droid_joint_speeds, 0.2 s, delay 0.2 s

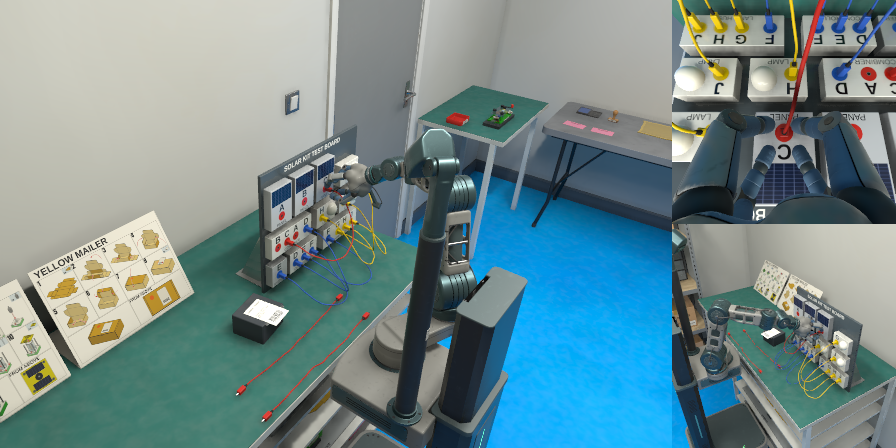R joints 111 -76 8 101 -31 19 -56, 521 -313 304, 83 2 -56, 37 72 59, 40, tips 0 -29 157, 27 0 158, 0 29 158, -30 0 158. Torso joints 585. Base. Camera -445 1043 1214, 49 -69 -53, -80 -60 4

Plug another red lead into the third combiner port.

[0.01, 0.01, -0.08, -0.02, -0.01, 0.14, 0.03, 0.75, 0.000, 0.000, 0.000, 0.000, 0.000, 0.000, 0.000, 0.000, 0.000, 0.000, 0.000, 0.000, 0.000, 0.001, 0.000, 0.00]
